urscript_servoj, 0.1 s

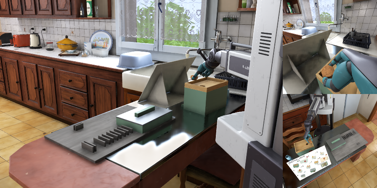R joints 2 89 48 5 -36 47, 753 19 204, 41 49 -77, 79 -62 3, 14, tips 14 24 122, 14 73 123, 7 32 70, -8 29 64, -17 31 57. Torso joints 696. Base. Camera -631 635 550, 93 -21 -29, -22 -98 0
servoj([0.0379, 1.5502, 0.048, 0.0853, -0.6263, 0.8153])
rq_move(217)
set_thumb([0.014, 0.024, 0.122])
set_index([0.014, 0.073, 0.123])
set_middle([0.007, 0.032, 0.070])
set_ring([-0.008, 0.029, 0.064])
set_little([-0.017, 0.031, 0.057])
set_torso([0.696])
set_base([0.000, 0.000, 0.0000])

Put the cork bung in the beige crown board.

servoj([0.1133, 1.5374, 0.064, 0.1550, -0.6577, 0.7100])
rq_move(255)
set_thumb([0.017, 0.043, 0.116])
set_index([0.017, 0.053, 0.120])
set_ring([-0.008, 0.029, 0.063])
set_base([0.000, 0.000, 0.0001])
